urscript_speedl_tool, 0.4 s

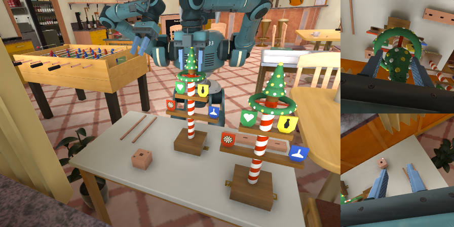R -143 144 773, -42 77 -49, -76 0 65, 40. L 66 187 666, 0 100 0, 90 0 -43, 58. Base. Camera 550, -3 49 87, 100 5 0

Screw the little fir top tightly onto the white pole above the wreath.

speedl(in_tool([0.000, 0.000, 0.000, 0.00, 0.00, 0.00]), a=5) # right
rq_move(163) # right
speedl(in_tool([0.000, -0.002, -0.001, 0.00, -0.01, -2.04]), a=5) # left
rq_move(121) # left
set_base([0.000, 0.000, 0.000])
